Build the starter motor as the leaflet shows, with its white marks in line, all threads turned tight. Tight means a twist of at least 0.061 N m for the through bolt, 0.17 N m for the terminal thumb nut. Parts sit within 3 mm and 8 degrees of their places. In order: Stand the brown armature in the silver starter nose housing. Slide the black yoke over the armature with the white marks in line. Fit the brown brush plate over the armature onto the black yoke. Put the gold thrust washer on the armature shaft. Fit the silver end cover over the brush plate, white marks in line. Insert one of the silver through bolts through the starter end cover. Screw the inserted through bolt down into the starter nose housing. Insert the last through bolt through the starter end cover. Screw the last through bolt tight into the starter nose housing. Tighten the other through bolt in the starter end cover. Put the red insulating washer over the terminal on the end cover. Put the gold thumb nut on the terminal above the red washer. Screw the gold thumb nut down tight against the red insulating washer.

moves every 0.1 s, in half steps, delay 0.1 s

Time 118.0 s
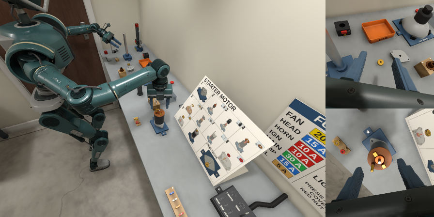C545 R502631383501600501600499504065e436590348 L417630559581557487484500401049e299610564

hold
hold
R500496508513510495500e490494484
R499492521529522491500
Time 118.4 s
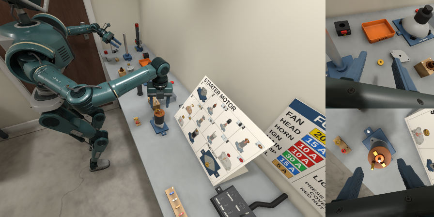C545 R502630383501600502600499503065e436589348 L417630559581557487484500401049e299610564

R501486527538530486500
R502484531544534485500
R502482532548538484500
R502480532548538484500
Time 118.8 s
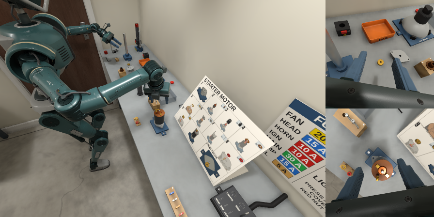C545 R502627389515594529597491478065e430589340 L417630559581557487484500401049e299609564

R502478532547536482500
R502478532547536482500
R503478530546536484500
R504478526544536485500
